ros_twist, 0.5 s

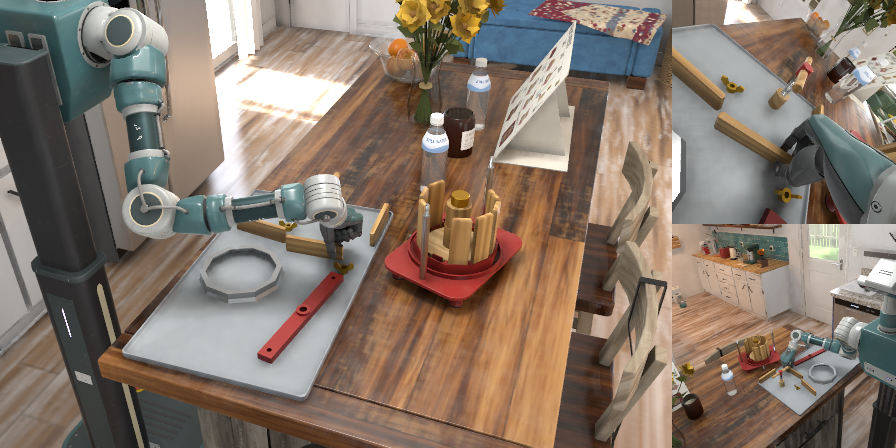R 94 -566 30, 0 1 -100, 100 5 0, 4, tips 15 34 125, 15 62 125, 7 44 74, -10 40 66, -21 39 59. Base. Camera -1012 -1026 904, 77 32 -56, 37 -93 -2

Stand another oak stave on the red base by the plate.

twist: {linear: {x: 0.000, y: 0.000, z: 0.002}, angular: {x: 0.00, y: 0.00, z: 0.00}}
gripper: {position: 0.000}
thumb: {thumb_x: 0.000, thumb_y: 0.008, thumb_z: -0.001}
index: {index_x: 0.001, index_y: -0.009, index_z: 0.000}
middle: {middle_x: 0.000, middle_y: 0.000, middle_z: -0.002}
ring: {ring_x: 0.000, ring_y: 0.001, ring_z: -0.003}
little: {little_x: 0.000, little_y: 0.000, little_z: 0.000}
cmd_vel: {linear: {x: 0.000, y: 0.000}, angular: {z: 0.000}}
